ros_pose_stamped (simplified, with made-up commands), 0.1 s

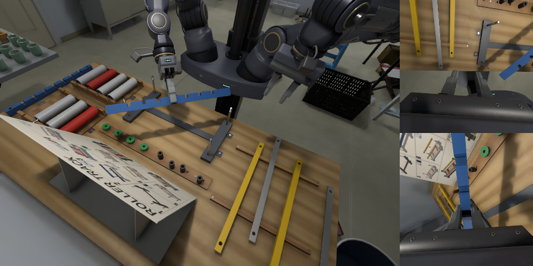R 509 -4 973, 47 52 -71, -48 -52 -71, 18. L 408 277 1054, 0 -15 -99, 2 -99 15, 36. Camera 878 279 1372, -57 -27 -77, -50 86 7
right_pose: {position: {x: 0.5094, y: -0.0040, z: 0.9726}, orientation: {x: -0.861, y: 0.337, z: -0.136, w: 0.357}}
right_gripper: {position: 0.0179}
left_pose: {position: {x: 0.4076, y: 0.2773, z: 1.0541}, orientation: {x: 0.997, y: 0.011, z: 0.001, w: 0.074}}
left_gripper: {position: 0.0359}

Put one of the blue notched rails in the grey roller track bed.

right_pose: {position: {x: 0.5146, y: -0.0065, z: 0.9687}, orientation: {x: -0.860, y: 0.388, z: -0.136, w: 0.303}}
right_gripper: {position: 0.0005}
left_pose: {position: {x: 0.4064, y: 0.2947, z: 1.0594}, orientation: {x: 1.000, y: 0.011, z: 0.000, w: 0.013}}
